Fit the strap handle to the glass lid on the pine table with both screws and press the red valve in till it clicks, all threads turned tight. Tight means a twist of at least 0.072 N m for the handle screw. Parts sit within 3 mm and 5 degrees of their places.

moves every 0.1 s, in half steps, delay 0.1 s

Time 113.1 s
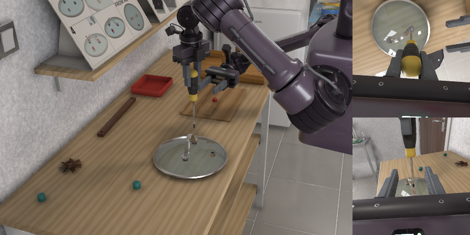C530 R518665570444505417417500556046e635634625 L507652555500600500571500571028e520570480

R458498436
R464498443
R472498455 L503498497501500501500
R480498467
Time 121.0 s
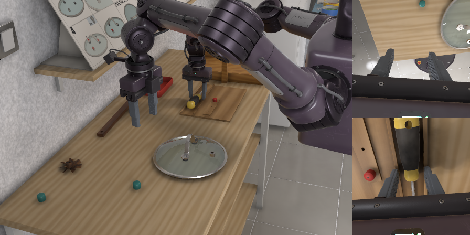C530 R513708644500600500407500536044e577615609 L475643487500600500556500583060e523567428

R512450495
R523450490500500500490
R552468480499500499500
R578488470
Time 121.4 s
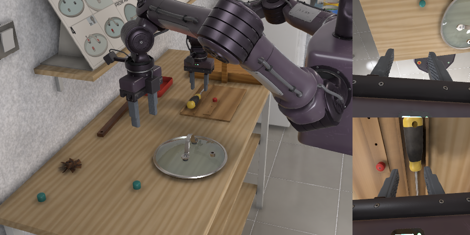C530 R519698641500600500407500536044e586607614 L475643487500600500556500583060e523567428

R575498469500500500500
R555500477
R530502486
hold
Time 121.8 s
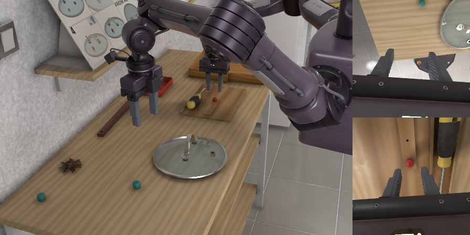C530 R531698637500600500407500536034e599606621 L475642488500600500556500583060e523567428

R500498497
hold
hold
hold
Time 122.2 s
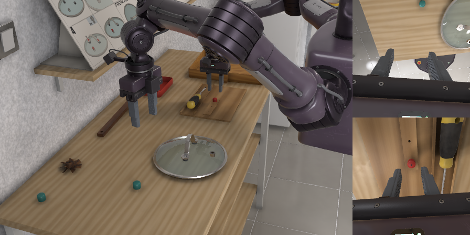C530 R531698637500600500407500536034e600606621 L475643487500600500556500583060e523567428

R501516499500500500497
R501532499
R501538499
R501536499
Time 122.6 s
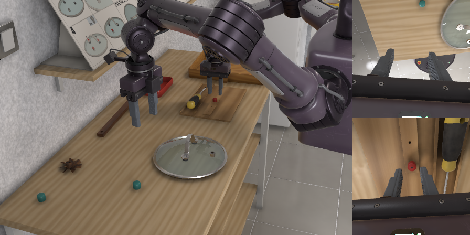C530 R531702637500600500407500536031e599607621 L475643487500600500556500583060e523567428

R501528499
R501518499
R503508497
hold
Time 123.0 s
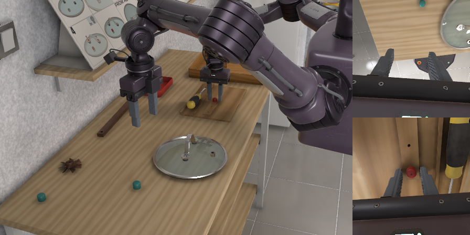C530 R531708637500600500407500536031e598611621 L475643487500600500556500583060e523567428

hold
R501498499500500500469
hold
hold
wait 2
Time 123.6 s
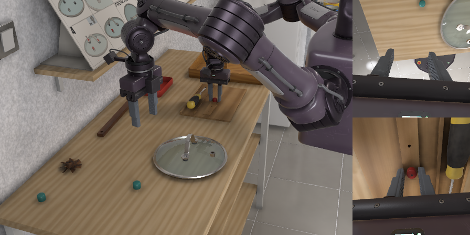C530 R531708637500600500407500536018e598611621 L475643487500600500556500583060e523567428

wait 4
R501500499
hold
R500500500
hold
hold
